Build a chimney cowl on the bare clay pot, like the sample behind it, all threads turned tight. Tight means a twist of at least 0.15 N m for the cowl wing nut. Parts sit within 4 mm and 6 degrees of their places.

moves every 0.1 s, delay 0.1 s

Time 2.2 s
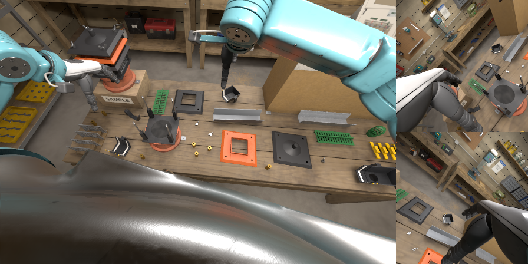C561 R521581346500600500527500596096t515488623i521606624m504606625e581545293 L426592334500600500473500404096t515512623i521394624m504394625e375572261

hold
R509509496
R524522489501499500500
R534532485
R537535483501499500500
R536535484
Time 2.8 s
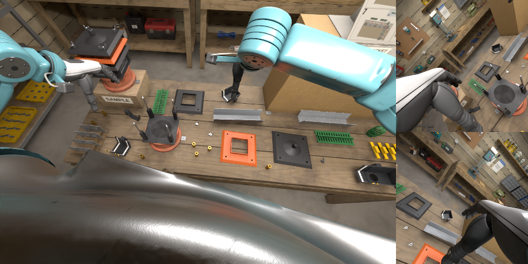C561 R531591342500600501526499597096t515488623i521606624m504606625e590550289 L426592334500600500473500404096t515512623i521394624m504394625e375572261

R536534484500499499500e534513474
R536534484500498499500
R537534484501498500500
R537535483501499500500
R536534483501499500500
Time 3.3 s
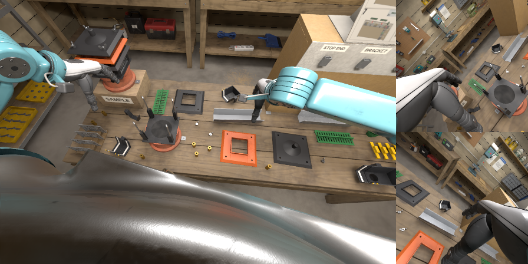C561 R551609334500600503523497597096t515488623i521606624m504606625e608559274 L426592334500600500473500404096t515512623i521394624m504394625e375572261

R535534484
R536534484501499500500e521505467
R536535484e519503467
R536534484501499500500e516503468
R536534484501499499500
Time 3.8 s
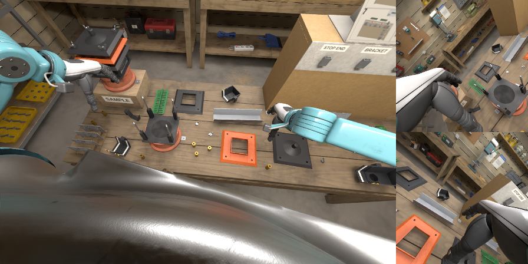C561 R570627325500600504522496598096t515488623i521606624m504606625e620563256 L426592334500600500473500404096t515512623i521394624m504394625e375572261

R537534483501499499500
R537534484501499500500
R536534484501499500500
R536534484501499500500
R536534484501498500500
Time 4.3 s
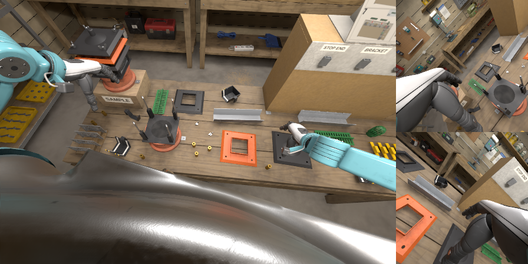C561 R589645317501600506519494598096t515488623i521606624m504606625e626565241 L426592334500600500473500404096t515512623i521394624m504394625e375572261

R527526488
R512512494
R502502499
hold
hold
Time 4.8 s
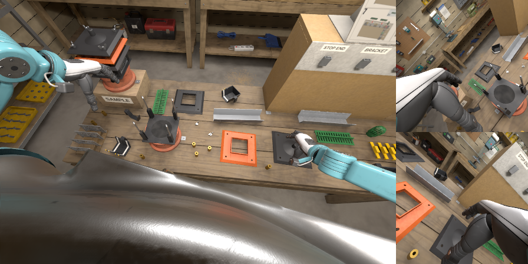C561 R598654313501600507518493598096t515488623i521606624m504606625e627566235 L426592334500600500473500404096t515512623i521394624m504394625e376572261

hold
B500501501
B501508504
B503521511
B506535518
B507547524
B508555527
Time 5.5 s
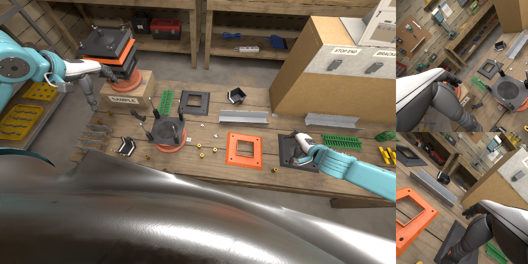C561 R598654313501600507518493598096t515488623i521606624m504606625e626566235 L426592334499600500473500404096t515512623i521394624m504394625e374572261

B508558529
B508558530
B508555529
B507548525
B506538519
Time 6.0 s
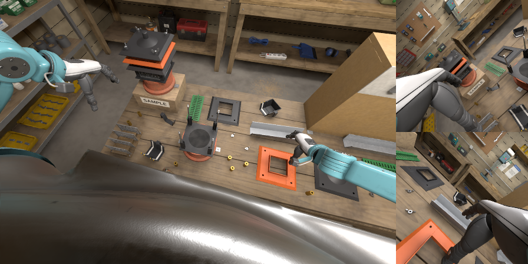C561 R598654313501600507518493598096t515488623i521606624m504606625e627566235 L427592334500600500473500404096t515512623i521394624m504394625e376572261

B504525513
B502511506
hold
hold
hold
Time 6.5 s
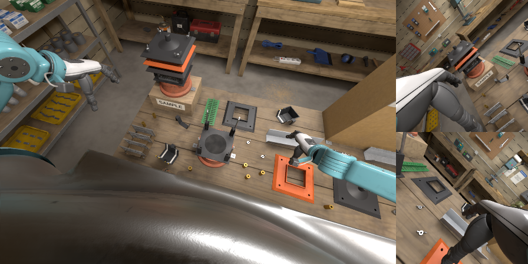C561 R598654313501600507518493598096t515488623i521606624m504606625e627566235 L427592334500600500473500404096t515512623i521394624m504394625e376572261

hold
hold
hold
hold
hold
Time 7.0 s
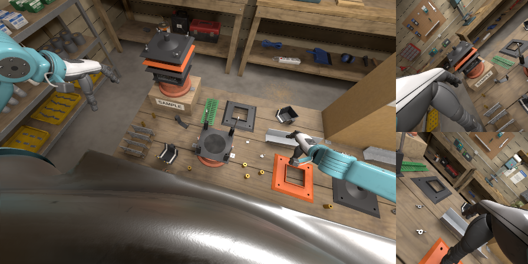C561 R598654313501600507518493598096t515488623i521606624m504606625e627566235 L426592334500600500473500404096t515512623i521394624m504394625e375572261

Li501500500
Lm501500500
Li502500500m502500500
hold
hold
